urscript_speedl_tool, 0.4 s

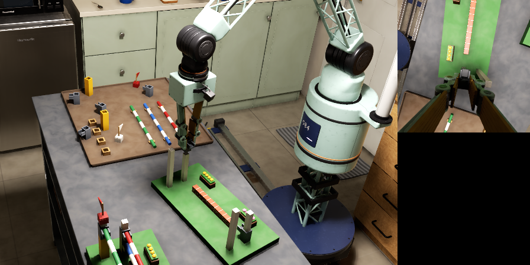R 42 929 1274, 0 100 0, -80 0 -60, 23. Base. Camera 1122, 5 58 82, 100 -9 0

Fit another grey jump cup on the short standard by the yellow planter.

speedl(in_tool([0.001, -0.001, 0.019, 0.00, 0.00, 0.00]), a=5)
rq_move(235)
set_base([0.000, 0.000, 0.000])
